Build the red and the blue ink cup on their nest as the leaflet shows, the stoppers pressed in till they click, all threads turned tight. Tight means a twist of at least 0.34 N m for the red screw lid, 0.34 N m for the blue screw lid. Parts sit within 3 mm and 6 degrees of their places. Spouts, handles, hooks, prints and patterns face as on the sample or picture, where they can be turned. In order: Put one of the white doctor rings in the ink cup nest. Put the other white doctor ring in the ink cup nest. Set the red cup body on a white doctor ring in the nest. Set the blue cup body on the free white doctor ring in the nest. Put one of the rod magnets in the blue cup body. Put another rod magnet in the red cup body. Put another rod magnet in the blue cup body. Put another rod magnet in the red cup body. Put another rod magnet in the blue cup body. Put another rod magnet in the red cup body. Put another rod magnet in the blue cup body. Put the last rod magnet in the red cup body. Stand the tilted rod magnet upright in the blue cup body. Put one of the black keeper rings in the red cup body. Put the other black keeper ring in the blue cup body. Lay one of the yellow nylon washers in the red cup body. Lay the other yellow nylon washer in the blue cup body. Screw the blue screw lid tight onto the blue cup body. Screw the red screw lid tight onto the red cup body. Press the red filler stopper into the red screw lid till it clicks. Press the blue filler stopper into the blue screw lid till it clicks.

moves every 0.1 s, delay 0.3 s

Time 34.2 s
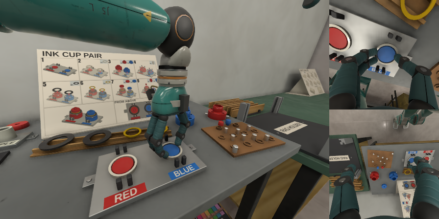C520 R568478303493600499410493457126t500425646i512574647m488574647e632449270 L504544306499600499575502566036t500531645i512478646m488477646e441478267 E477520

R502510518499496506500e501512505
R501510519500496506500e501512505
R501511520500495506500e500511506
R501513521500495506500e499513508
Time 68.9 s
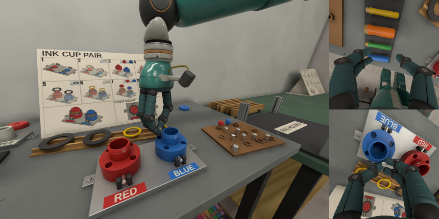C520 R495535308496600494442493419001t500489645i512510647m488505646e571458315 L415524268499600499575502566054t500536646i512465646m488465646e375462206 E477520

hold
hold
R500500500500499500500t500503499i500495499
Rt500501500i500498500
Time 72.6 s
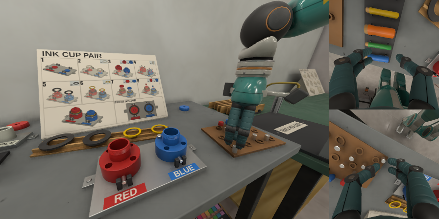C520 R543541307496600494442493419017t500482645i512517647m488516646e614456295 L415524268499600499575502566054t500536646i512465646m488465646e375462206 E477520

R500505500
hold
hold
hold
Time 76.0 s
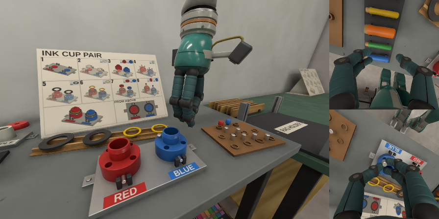C520 R507523301496600494442493419001t500490645i512511647m488505645e580451312 L415523268499600499575502566054t500536646i512465646m488465646e375462206 E477520

R449497493e449498499
R456503494
R465509495
R478519497500500500500
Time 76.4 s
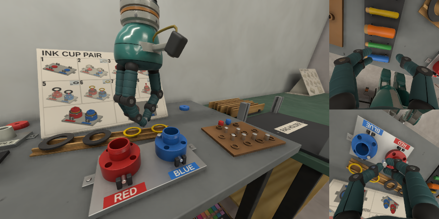C520 R483522297496600494443493418001t500490645i512511647m488505645e556451314 L415523268499600499575502566054t500536646i512465646m488465646e375462206 E477520

R489522499
R496519500
R499513500
R501507500
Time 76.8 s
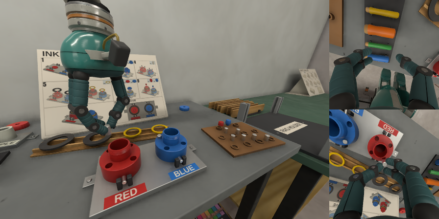C520 R470528295497600494443493418001t500490645i512511647m488505645e545456313 L415524268499600499575502566054t500536646i512465646m488465646e375463206 E477520

hold
hold
hold
R499505501
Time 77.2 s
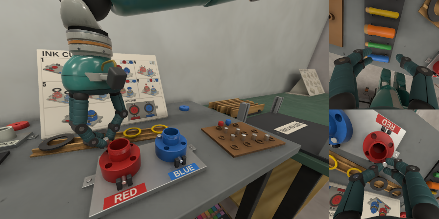C520 R469533295496600494443493418001t500490645i512511647m488505645e544458313 L415524268499600499575502566054t500536646i512465646m488465646e375462206 E477520

R499510502
R500509502
R500506501
R500504500
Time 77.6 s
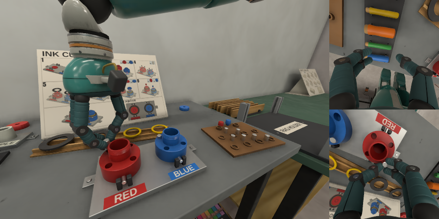C520 R469535295496600494443493418001t500490645i512511647m488505645e544459313 L415524268499600499575502566054t500536646i512465646m488465646e375463206 E477520

R500504500
hold
hold
hold
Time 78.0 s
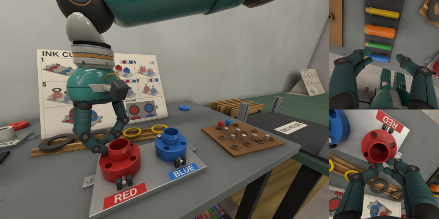C520 R469537295496600494443493418001t500490645i512511647m488505645e544460313 L415524268499600499575502566054t500536646i512465646m488465646e375462206 E477520

R500500500500499500500t500502499i500496498
Rt500501500i500499500
R500500500500499500500t500498500i500502500m500502500
Rt500497500i500503500m500503500
Rt500496499i500504499m500505500
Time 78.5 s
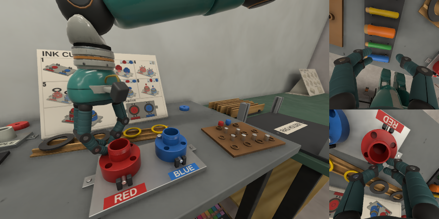C520 R469537296496600494444493418001t500490645i512512647m488505645e544461313 L415524268499600499575502566054t500536646i512465646m488465646e375462206 E477520

R500498500500501500500t500494500i500505500m500507501
R500494500i500503499m500507501
R500487500m500506501
R501476499i500499499m500504501
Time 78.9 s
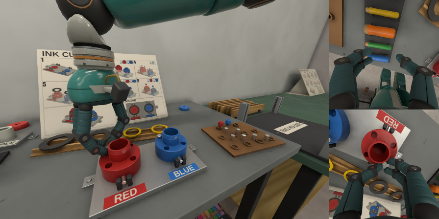C520 R469537296496600494444493417008t500487645i512515647m488508645e544461313 L415524268499600499575502566054t500536646i512465646m488465646e375463206 E477520

R503468500m500503501
R511467502
R521471504500498500500
R533482507500497500500
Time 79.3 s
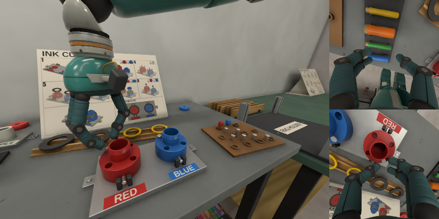C520 R469529295496600494444493418016t500483646i512517646m488515646e546455313 L415524268499600499575502566054t500536646i512465646m488465646e375462206 E477520

R543493508499496500500
R550501510499495499500
R552504511500495499500
R553505511500495499500
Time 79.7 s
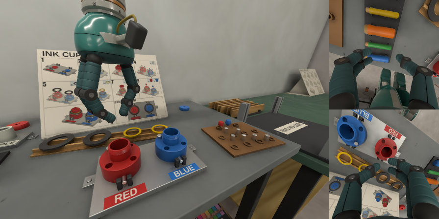C520 R481519298496600494446493416017t500483646i512517646m488516646e560451314 L415524268499600499575502566054t500536646i512465646m488465646e375463206 E477520

R553505511499495500500
R553505511499495500500e551498484
R553504511500495499500
R552504510500495499500
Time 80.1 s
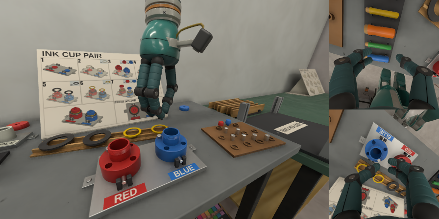C520 R503520303496600494453493412017t500483646i512516646m488516646e583451311 L415524268499600499575502566054t500536646i512465646m488465646e375462206 E477520

R553505511500495500500
R553505511500495500500
R552504511499495500500
R553504511499495499500
